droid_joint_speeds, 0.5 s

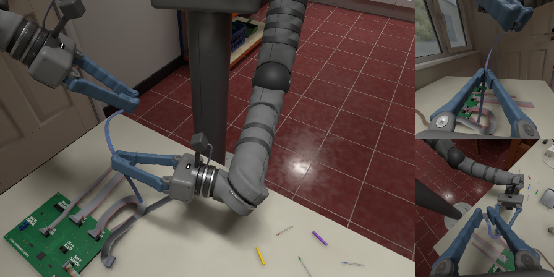R joints 85 40 -84 89 151 -87 133, 521 -63 267, -24 65 -72, 91 41 6, 11. L joints 33 -4 -6 57 127 -103 104, 585 -82 163, -5 -99 9, -95 2 -30, 0. Camera 913 159 593, -69 -13 -71, -17 98 -1

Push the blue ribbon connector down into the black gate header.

[0.11, 0.03, -0.09, 0.06, -0.25, 0.07, 0.21, 0.95, -0.35, 0.14, 0.01, 0.65, -0.28, 0.20, 0.37, 1.00]
